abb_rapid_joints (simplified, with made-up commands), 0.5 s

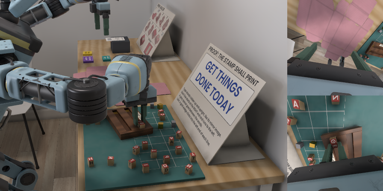R joints 123 61 -91 109 -91 88 -41, 496 -323 51, 1 0 -100, -100 3 -1, 17. L joints 136 26 -72 87 102 -115 65, 519 137 273, 0 0 -100, 0 -100 0, 110. Torso joints 331. Base. Camera 74 -1271 620, 38 83 -41, 91 -42 1
T_ROB_R: MoveAbsJ [122.6,61.3,-91.2,108.6,-90.5,88.4,-40.9], v10, fine, tool0;
T_ROB_R: g_MoveTo 17.4;
T_ROB_L: MoveAbsJ [136.0,26.5,-71.7,86.8,102.1,-114.7,65.0], v10, fine, tool0;
T_ROB_L: g_MoveTo 110.0;
Set_torso [331.2];
Set_base [0.0,0.0,0.0];

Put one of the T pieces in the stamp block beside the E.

T_ROB_R: MoveAbsJ [123.1,61.3,-90.7,108.6,-89.9,89.3,-40.9], v10, fine, tool0;
T_ROB_R: g_MoveTo 32.4;
